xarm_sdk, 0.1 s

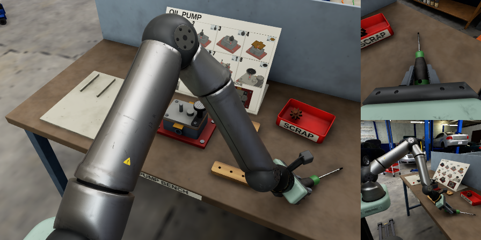R 510 -316 25, 57 -47 -67, -65 -76 -1, 33. Camera -47 -217 741, 64 31 -70, 43 -90 -1
arm.set_servo_cartesian([510.4, -315.9, 25.1, -179.6, -47.6, -40.6])
arm.set_gripper_position(253)

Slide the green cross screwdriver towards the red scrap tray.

arm.set_servo_cartesian([518.9, -316.8, 23.1, -180.1, -48.0, -44.2])
arm.set_gripper_position(2)
